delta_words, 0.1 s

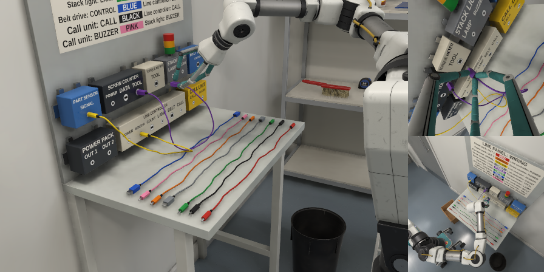R -87 376 1248, -61 70 37, 60 72 -36, 13, tips 0 -24 199, 7 1 197, -7 1 197. Base. Camera 584, -2 41 91, 100 4 0

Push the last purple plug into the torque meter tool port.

R left 26 down 2 away 14 ccw 2 close 3t500500500i488499496m512499496 B500500500
